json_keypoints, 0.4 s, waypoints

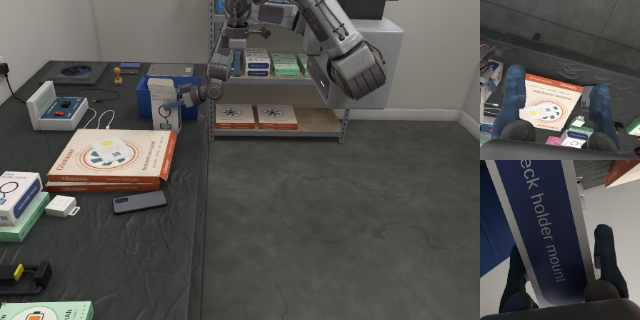R 529 -264 116, 93 -16 -34, 17 99 0, 72. L 308 -47 326, 0 0 -100, 0 100 0, 72. Base. Camera 376 1086 726, -7 -84 -53, -100 6 4
{"right": {"points": [417.9, -245.2, 156.1, 521.5, -309.6, 115.8, 537.0, -218.9, 115.7]}, "left": {"points": [308.1, -46.6, 446.0, 308.1, -0.6, 326.0, 308.0, -92.6, 326.0]}, "base": [0.0, 0.0, 0.000]}

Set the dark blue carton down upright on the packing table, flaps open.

{"right": {"points": [326.1, -234.1, 209.4, 427.8, -298.2, 164.1, 443.3, -207.5, 163.9]}}
